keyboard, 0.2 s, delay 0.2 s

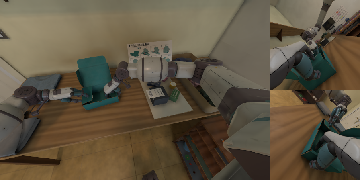R -166 564 435, 4 98 20, -95 10 -30, 31, tips 21 24 153, 21 95 154, 9 56 79. L -361 507 365, 47 82 31, -82 54 -19, 31, tips 22 -23 153, 21 -95 154, 9 -55 93. Base. Camera 590, 0 75 66, 100 0 0

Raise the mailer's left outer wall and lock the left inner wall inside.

R> x15 L> f5 k1 j4 x24 thumb 0 -2 -1 index 0 3 -1 middle 0 1 -2
